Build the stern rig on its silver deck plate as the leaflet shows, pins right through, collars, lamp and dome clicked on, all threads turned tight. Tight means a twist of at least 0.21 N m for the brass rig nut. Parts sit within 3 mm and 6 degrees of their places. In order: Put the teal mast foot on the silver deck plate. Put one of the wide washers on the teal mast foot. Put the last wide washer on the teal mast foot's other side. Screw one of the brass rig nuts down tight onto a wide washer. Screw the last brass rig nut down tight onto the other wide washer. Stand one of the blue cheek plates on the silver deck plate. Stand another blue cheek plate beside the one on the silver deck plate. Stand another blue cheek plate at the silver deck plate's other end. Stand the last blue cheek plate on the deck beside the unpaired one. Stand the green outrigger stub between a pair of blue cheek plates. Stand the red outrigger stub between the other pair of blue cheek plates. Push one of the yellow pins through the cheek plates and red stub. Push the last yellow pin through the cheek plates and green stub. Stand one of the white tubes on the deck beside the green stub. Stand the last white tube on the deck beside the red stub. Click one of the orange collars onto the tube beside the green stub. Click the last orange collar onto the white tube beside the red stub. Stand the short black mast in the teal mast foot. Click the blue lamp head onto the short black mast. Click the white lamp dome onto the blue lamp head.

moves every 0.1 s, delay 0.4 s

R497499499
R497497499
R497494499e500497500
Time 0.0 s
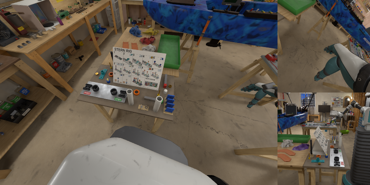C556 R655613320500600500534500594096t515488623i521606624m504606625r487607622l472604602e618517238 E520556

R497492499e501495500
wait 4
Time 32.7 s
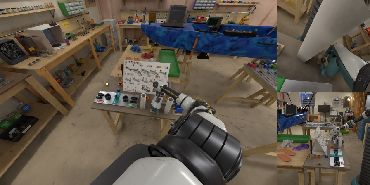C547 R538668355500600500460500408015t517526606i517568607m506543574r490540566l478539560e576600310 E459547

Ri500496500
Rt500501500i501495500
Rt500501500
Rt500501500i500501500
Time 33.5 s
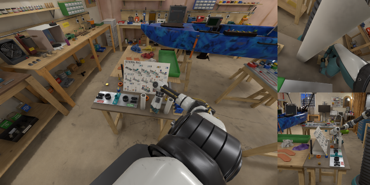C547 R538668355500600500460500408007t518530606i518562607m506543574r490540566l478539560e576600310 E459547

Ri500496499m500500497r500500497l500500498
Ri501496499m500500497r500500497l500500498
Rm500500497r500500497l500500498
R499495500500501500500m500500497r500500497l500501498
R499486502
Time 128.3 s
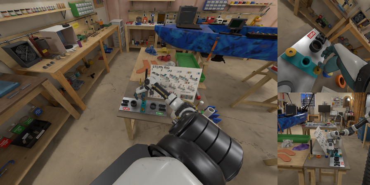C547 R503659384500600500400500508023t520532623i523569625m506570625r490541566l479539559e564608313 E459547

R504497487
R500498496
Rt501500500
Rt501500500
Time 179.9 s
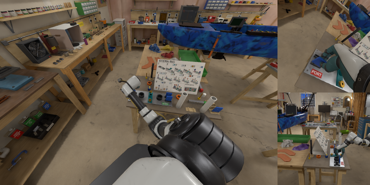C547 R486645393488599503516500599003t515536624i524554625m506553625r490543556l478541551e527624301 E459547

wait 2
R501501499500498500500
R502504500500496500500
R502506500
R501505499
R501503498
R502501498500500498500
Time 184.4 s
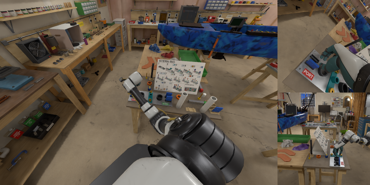C547 R492642397500600499493501600015t515532624i524561626m506561625r490541565l478539558e532620308 E459547

hold
hold
hold
B499499499
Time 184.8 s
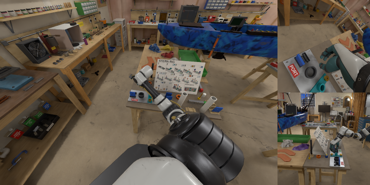C547 R501636403501600500467500594015t515532624i524561626m506561625r490541566l479539560e548613314 E459547

B497496495
B494492490
R502498499 B491487484
B488483479
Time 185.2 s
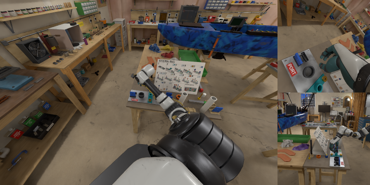C547 R502636404501600500465500593015t515532624i524561626m506561625r490541566l479539560e551611315 E459547

B485479474
B482476470
B480473466
B478470462
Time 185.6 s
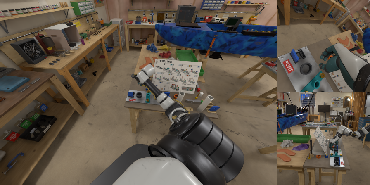C547 R503636404501600500465501594015t515532624i524561626m506562625r490541566l479539560e552611315 E459547

B476468459
B474466457
B474465456
B473464454
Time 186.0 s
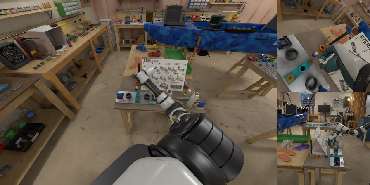C547 R503636404501600500465501594015t515532624i524561626m506561625r490541566l479539560e551611315 E459547

B473465455
B473465455
B474466456
B476468459
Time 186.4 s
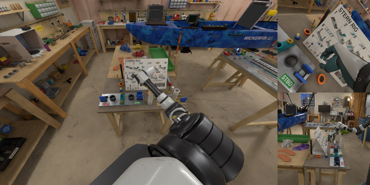C547 R503636404501600500465501594015t515532624i524561626m506562625r490541566l479539560e551611315 E459547

B477469461
B479472465
B481475468
B484478472
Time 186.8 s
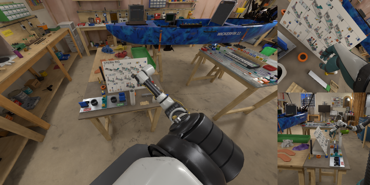C547 R502636404500600500465500594015t515532624i524561626m506561625r490541566l479539560e550611315 E459547

B487482477
B490486482
B493490488
B496494493
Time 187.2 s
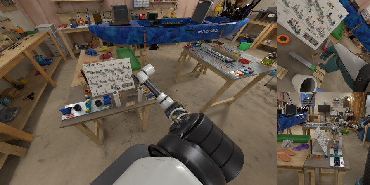C547 R502636404500600500465500594015t515532624i524561626m506562625r490541566l479539560e550611315 E459547

hold
hold
hold
hold
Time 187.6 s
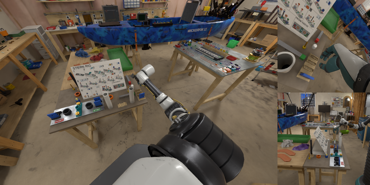C547 R502636404500600500465500594015t515532624i524561626m506561625r490541566l479539560e549611315 E459547

hold
hold
hold
hold
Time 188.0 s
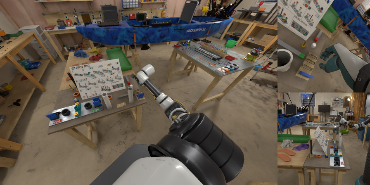C547 R502636404501600500465500594015t515532624i524561626m506562625r490541566l479539560e551611315 E459547

hold
R501502489t500497500i500503500m500503500
R502507478
R504511469
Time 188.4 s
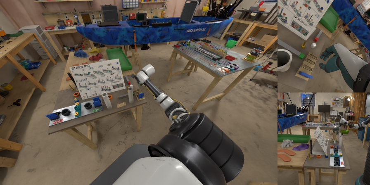C547 R503636404501600500465500594015t515532624i524561626m506562625r490541566l479539560e550611315 E459547

R504511468
R503511474
R501509482500499501500t501500500
R500505492
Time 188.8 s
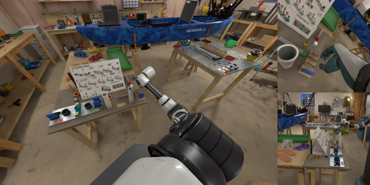C547 R503638398501600500465500594019t514530624i524564626m506564625r490541566l479539560e554612313 E459547

hold
R499499500
hold
hold
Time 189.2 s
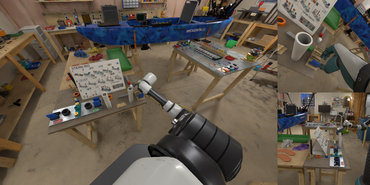C547 R504643390500600500464500593020t515529624i524564626m506564625r490541566l479539560e562614306 E459547

hold
hold
hold
R498498499
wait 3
R500508500
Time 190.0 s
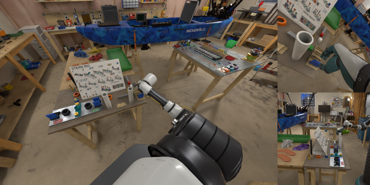C547 R504643390500600500464500593020t515529624i524564626m506564625r490541566l479539560e563613306 E459547

R500516499501500499500
R500520499
R499517499
R500514499
